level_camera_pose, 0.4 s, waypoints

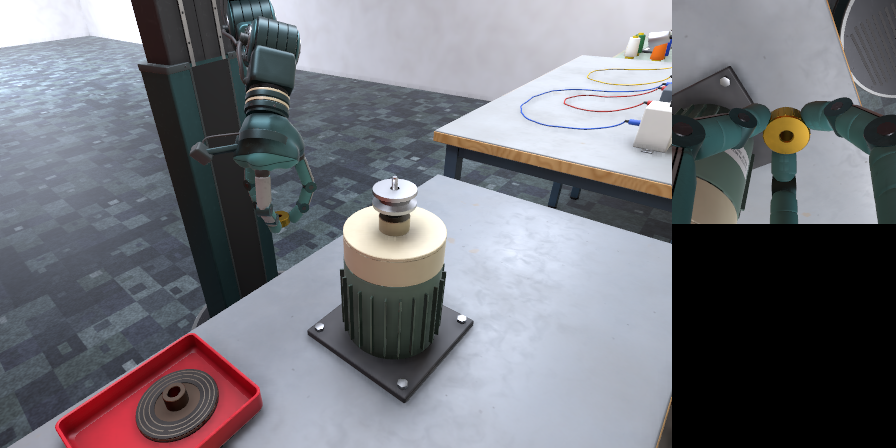R -103 323 549, 0 100 0, 16 0 99, 25, tips 0 -19 152, 19 11 152, -19 11 152. Base. Camera 1224, -2 53 85, 100 5 0
R474581387500600500516500599025t500500500i500500500m500500500 B500500500

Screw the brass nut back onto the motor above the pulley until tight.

R498555377500600500491500600011t500513494i484490492m515491492
